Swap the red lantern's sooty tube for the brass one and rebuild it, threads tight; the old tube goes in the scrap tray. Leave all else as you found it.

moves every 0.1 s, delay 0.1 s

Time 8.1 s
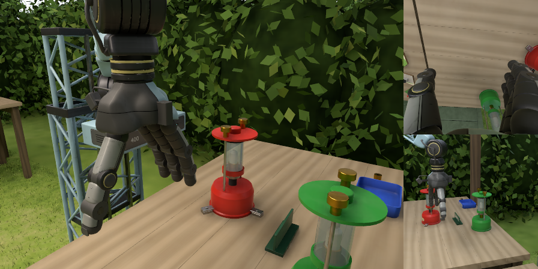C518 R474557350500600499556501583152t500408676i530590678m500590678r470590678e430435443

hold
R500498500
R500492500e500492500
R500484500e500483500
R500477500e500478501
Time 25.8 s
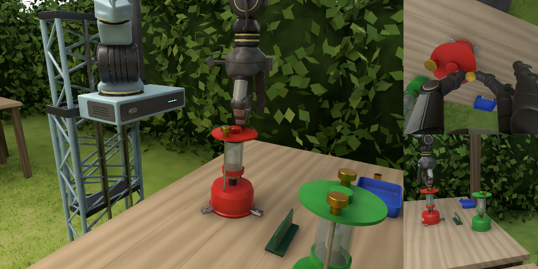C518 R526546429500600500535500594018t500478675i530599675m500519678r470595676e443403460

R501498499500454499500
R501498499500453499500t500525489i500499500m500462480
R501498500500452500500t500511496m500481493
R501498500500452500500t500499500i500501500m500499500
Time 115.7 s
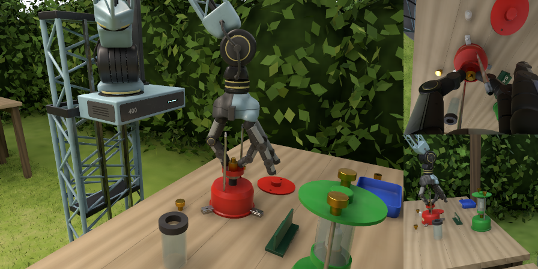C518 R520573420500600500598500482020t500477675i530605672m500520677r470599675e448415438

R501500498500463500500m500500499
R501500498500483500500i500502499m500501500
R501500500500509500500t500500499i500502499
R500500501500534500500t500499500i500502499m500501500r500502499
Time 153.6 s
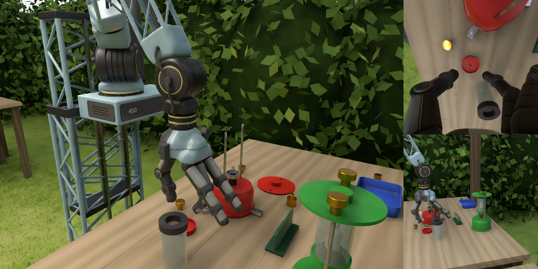C518 R489587393501600499581499441054t500460676i530624657m500537678r470624657e436420428

R506456504507480496500t500503500i500500499m500498500r500501500e475486519
R507458504508477496500t500503499i500499500m500495499r500499501
R509460506509473496500t500501500i500502499m500500501r500500499
R513461508511470496500m500501500
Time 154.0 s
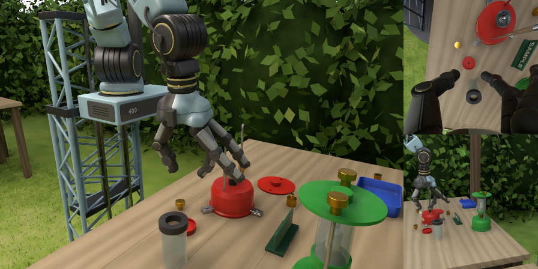C518 R491567395504600508594499466047t500463676i530623657m500533678r470625657e426413437

R515463510512467498500r500504496
R517467511513465499500r500503497
R519472512514464501500r500503497e501520472
R519475512513463503500r500503497e509523469
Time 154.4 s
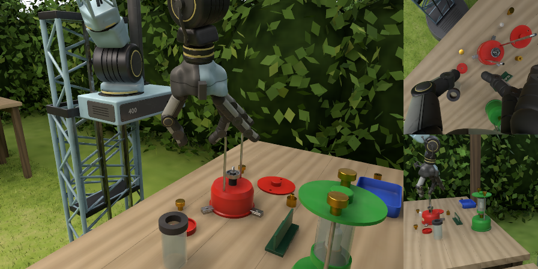C518 R498549401497596527598497520048t500463675i530625657m500534678r470620661e420415434

R520479513513463504500r500503497
R521483515512463506500r500503497
R522488516511462508500r500503497
R522492516510461510500r500506494
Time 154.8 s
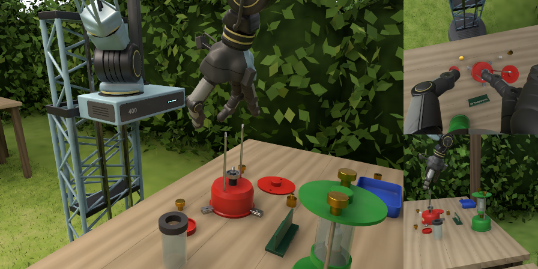C518 R505540407473590535572495569048t500463675i530625657m500534678r470618663e427424423

R522497516508461511500
R522502517507461512500e552525486
R521508517505461513500e553525490
R519514517503462513500e554523496
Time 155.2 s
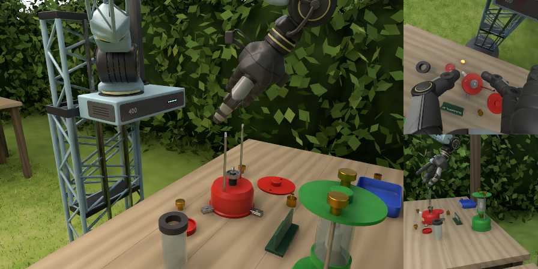C518 R513539413446581523530493595048t500463675i530625657m500534678r470619662e447434415

R517523517501463513500e553523500
R515532515499463512500e552525501
R512541512498467510500e550518509
R507547508498474508500e546514514
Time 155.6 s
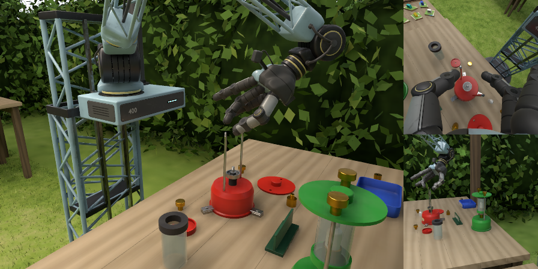C518 R520550419427567484470491595048t500463675i530625657m500534678r470619662e469444414

R503546506498483505500e538514512
R501543502499492502500e529512509
R500535500e519512504
R500524500e509512498
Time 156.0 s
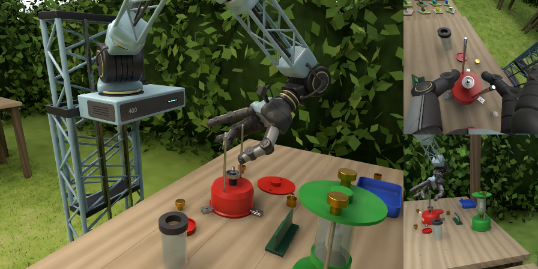C518 R522569420428560467452490587048t500463675i530625657m500534678r470619662e486450419

R499515500
R500509500
R500505501
R500502500
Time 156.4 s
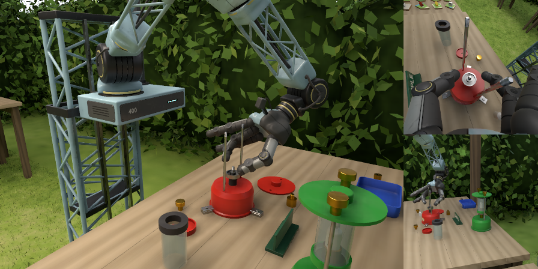C518 R522575421428561467452490587048t500463675i530625657m500534678r470619662e490455419

hold
R500500500
hold
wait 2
R500506500499500499500
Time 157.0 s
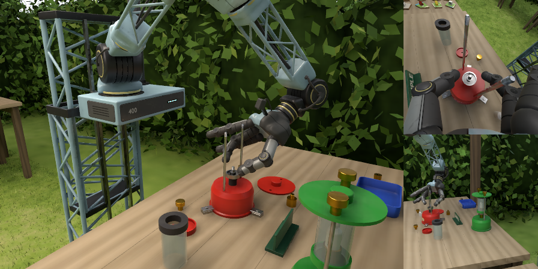C518 R522575421428561467452490587048t500463675i530625657m500534678r470619662e490455418

R499511500
R499513500
R500511500t500501500m500499500
R500508501t500504500m500496500
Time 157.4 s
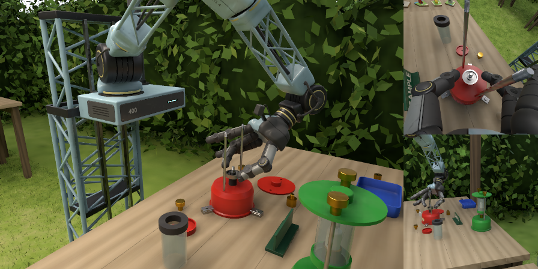C518 R521580421429561466452491587048t500463675i530625657m500534678r470619662e491457418

R500505501
R500503500t500504500m500496500
Rt500504500m500496500
Rt500504500m500496500
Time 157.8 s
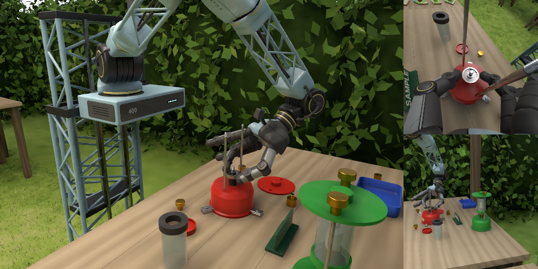C518 R522582421429561466452492587039t500467675i530625657m500530678r470619662e492459418

Rt500504500m500496500
R500498500t500499500m500499500
R500489500t500503499i500498501m500494498r500505496
R500477500t500506498i500495505m500489496r500501499e491486503
